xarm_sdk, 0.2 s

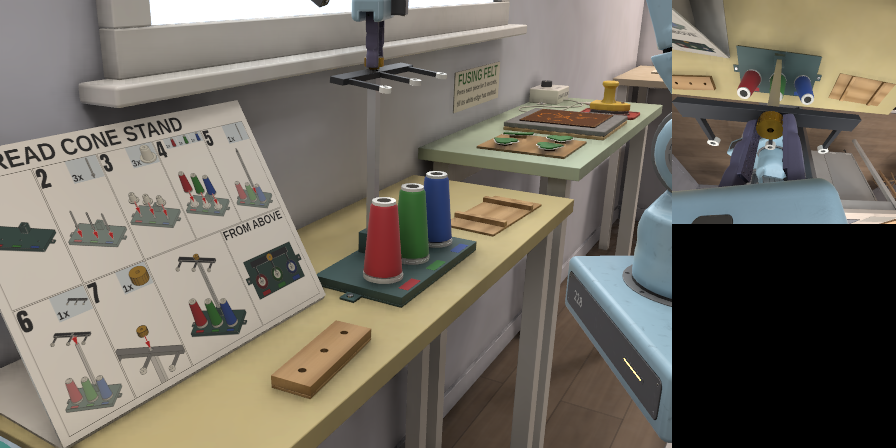R 444 -255 317, 0 0 -100, -24 -97 0, 27. Camera 504 806 420, 0 -95 -32, -100 0 -1
arm.set_servo_cartesian([444.2, -255.4, 317.3, 179.9, -0.3, -14.0])
arm.set_gripper_position(313)

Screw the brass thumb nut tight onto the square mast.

arm.set_servo_cartesian([445.5, -254.1, 317.3, 180.0, -0.3, -14.9])
arm.set_gripper_position(0)
